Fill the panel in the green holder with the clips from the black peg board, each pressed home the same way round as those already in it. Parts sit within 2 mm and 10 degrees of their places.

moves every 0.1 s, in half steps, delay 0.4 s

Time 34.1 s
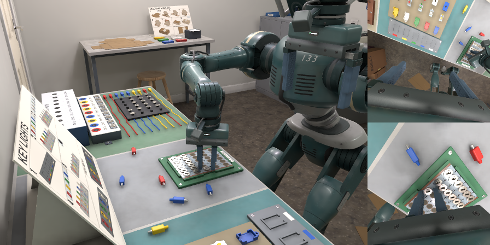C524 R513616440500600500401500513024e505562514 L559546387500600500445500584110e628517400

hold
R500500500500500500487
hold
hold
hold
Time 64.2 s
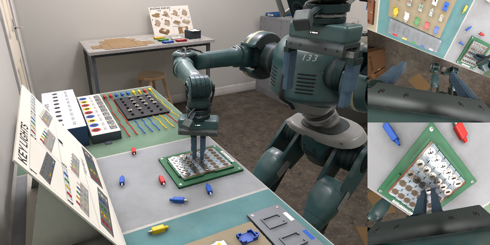C524 R508615452500600499401500514012e497562527 L560546387500600500445500584110e628517400

R466470560
R451474585
R443480603
R440486609e484490611
R437494614
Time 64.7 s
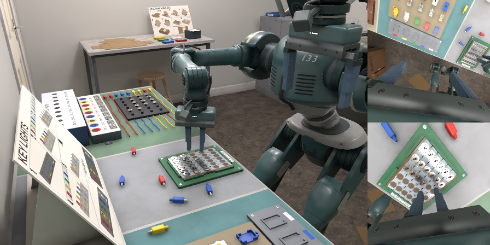C524 R505609458500600500401500514027e496559530 L559546387500600500445500584110e628517400

R437498614501500499500
R437500614
R437500614
R437500614
R436500616
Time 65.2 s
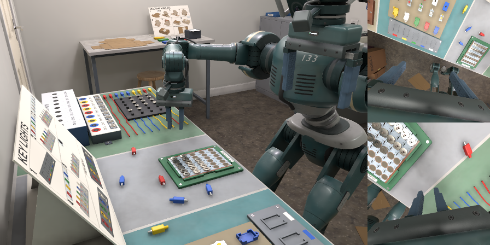C524 R488605487499600500401500514027e491557559 L559546387500600500445500584110e628517400

R439502613
R439504613
R437506614
R437510611
R443514603501500499500e526500539
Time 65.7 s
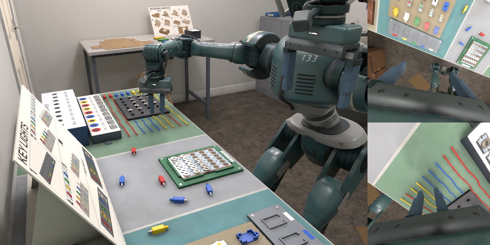C524 R469605522500600499401500514027e498560591 L559546387500600500445500584110e628517400

R451516591e520496527
R466516563
R478516538
R490514518
R497512506
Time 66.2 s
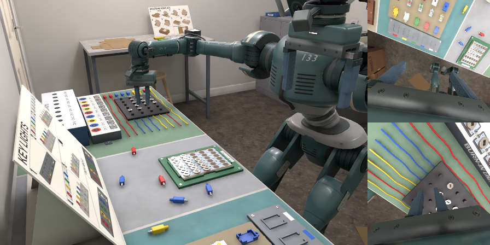C524 R453609551501600500401501514027e505561604 L559546387500600500445500584110e628517400

hold
hold
hold
R500510497
R499520496500502500500
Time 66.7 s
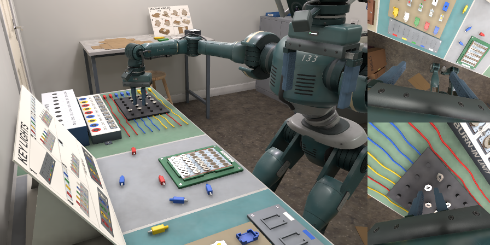C524 R450612556500600500401500514027e506562605 L559546387500600500445500584110e628517400

R500518497
R500512500
hold
R500504500500500500473
hold
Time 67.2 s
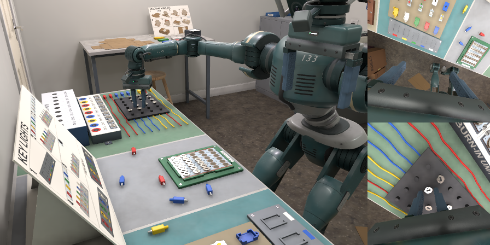C524 R450614556500600500401500515027e506562605 L559546387500600500445500584110e628517400

hold
hold
R500498500
R500490500
R503482497
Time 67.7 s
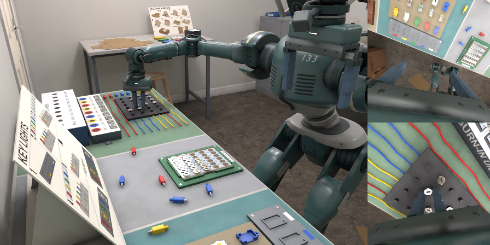C524 R450616556500600500401500515021e506563605 L559546387500600500445500584110e628517400

R508474485
R517470468
R533470442
R546472418
R554480403
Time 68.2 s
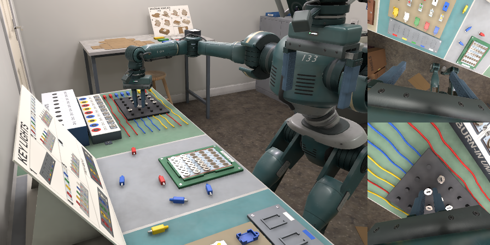C524 R451612554500600500401500515020e506562605 L559546387500600500445500584110e628517400

R558486393
R560494391
R561498390e469492435
R561500390499500501500e471488428
R560500391e474488423
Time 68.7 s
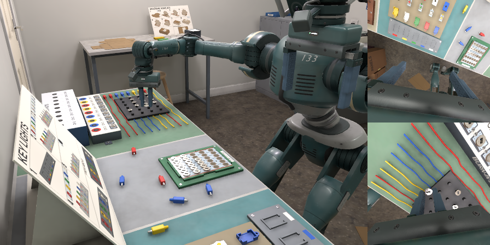C524 R463606532500600501401500515020e500560596 L559546387500600500445500584110e628517400

R561500390
R561500390
R561502393
R561502393
R560506391
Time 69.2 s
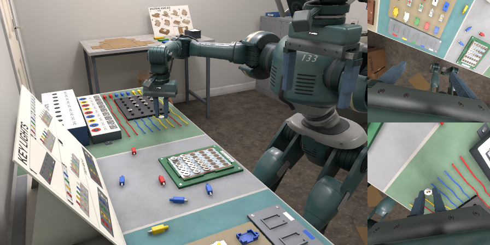C524 R481605501500600501401499515020e493558574 L559546387500600500445500584110e628517400

R558512393
R555518401
R549520415
R534522440
R518520464
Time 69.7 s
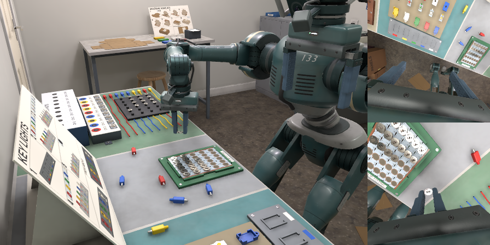C524 R498607471500600501401500515020e492558545 L559546387500600500445500584110e628517400

R508516485
R503514497
R500514500
R500510500
R500506500
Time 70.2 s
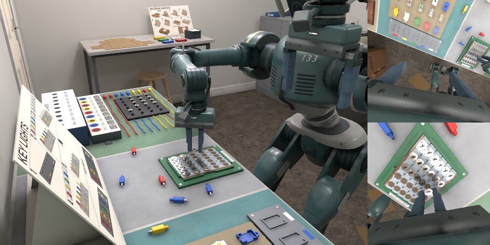C524 R506612457500600501401500515020e496560530 L559546387500600500445500584110e628517400

hold
hold
hold
R499502499
R497506497
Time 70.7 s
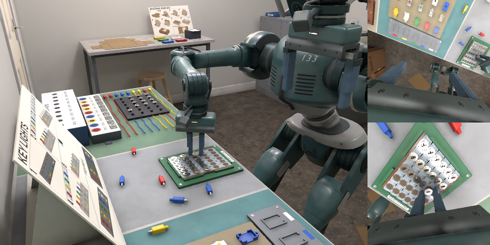C524 R506615457500600500401500515020e496562530 L559546387500600500445500584110e628517400

R499508499
R499506499
hold
R500502500500500500510
R501502501500500500504
R499500501
R499492501
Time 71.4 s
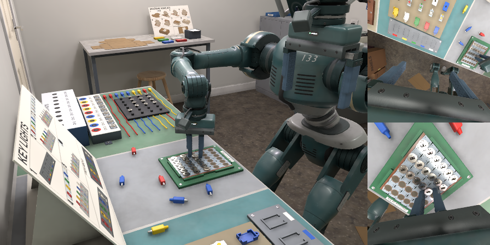C524 R506616456500600500401500515020e496562530 L559546387500600500445500584110e628517400

R500486500
hold
R500496500
R500498500500500500487
hold
